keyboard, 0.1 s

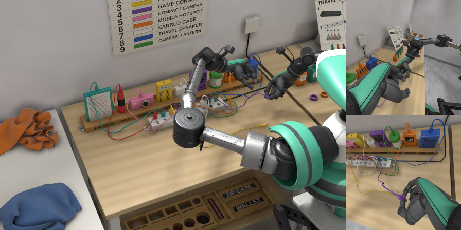R 382 1210 1416, -42 63 -65, -28 59 75, 2, tips 18 34 106, 20 57 108, 7 45 63, -10 43 56, -22 42 51. L 296 1084 1365, 63 67 -38, -52 1 -86, 11, tips 16 -28 125, 15 -65 126, 6 -43 74, -10 -40 66, -21 -39 60. Base. Camera 1324, 0 67 74, 100 -1 0

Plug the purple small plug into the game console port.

R> a7 r8 s7 k5 q1 j3 x2 L> d3 f5 w2
